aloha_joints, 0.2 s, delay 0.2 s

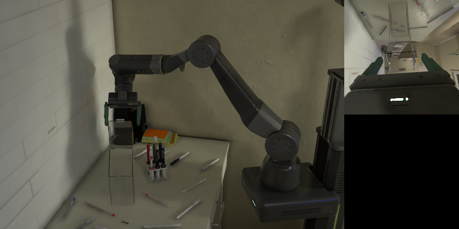R joints 28 51 44 50 104 72, 638 -169 284, 9 80 -59, -99 11 0, 110. Torso joints 416. Base. Camera 630 1256 977, -12 -90 -43, -99 13 -1
[0.492, 0.898, 0.773, 0.876, 1.810, 1.252, 1.00, 0.416, 0.000, 0.000, 0.000]

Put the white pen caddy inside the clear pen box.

[0.432, 0.726, 0.985, 0.470, 1.595, 1.158, 1.00, 0.416, 0.000, 0.000, 0.000]
